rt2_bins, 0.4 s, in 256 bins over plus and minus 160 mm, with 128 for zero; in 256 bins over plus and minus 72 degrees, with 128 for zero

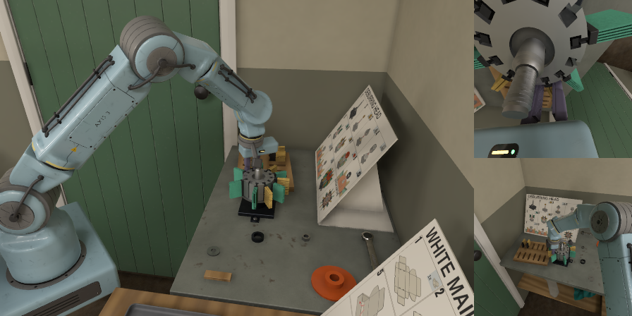R 604 -57 98, 3 11 -99, -96 27 0, 15. Camera 63 -749 606, 52 71 -47, 81 -59 -1

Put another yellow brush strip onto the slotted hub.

0 126 129 133 128 128 128 202
